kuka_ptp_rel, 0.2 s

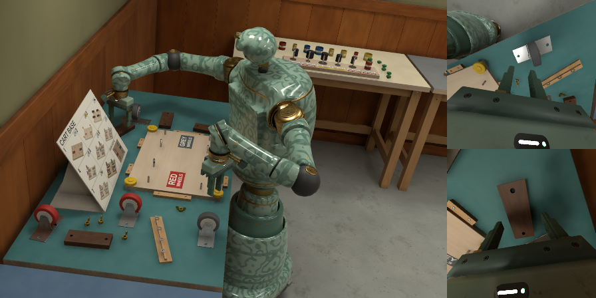R joints 88 56 -84 83 -129 103 -45, 546 -379 56, 0 0 -100, 64 -77 1, 79. L joints 75 73 -53 125 140 -132 38, 390 337 158, 0 0 -100, 87 49 -1, 31. Torso joints 287. Base. Camera 962 1501 1073, -39 -77 -50, -92 38 12

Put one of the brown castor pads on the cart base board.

R: PTP_REL {A1 -0.78, A2 -0.20, A3 0.12, A4 -0.07, A5 -0.05, A6 -0.73, A7 0.75}
